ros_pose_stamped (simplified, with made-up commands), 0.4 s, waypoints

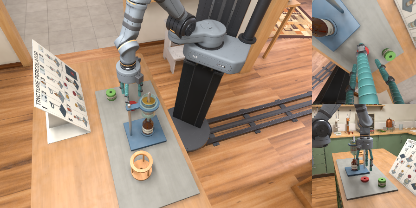R 433 -227 950, 0 0 -100, 74 -67 0, 79. Camera 978 138 1723, -57 -24 -78, -45 89 6
pose: {position: {x: 0.4326, y: -0.2273, z: 0.9500}, orientation: {x: -0.914, y: -0.405, z: 0.001, w: 0.001}}
gripper: {position: 0.0787}

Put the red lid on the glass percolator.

pose: {position: {x: 0.4219, y: -0.2297, z: 0.8917}, orientation: {x: -0.914, y: -0.406, z: 0.001, w: -0.002}}
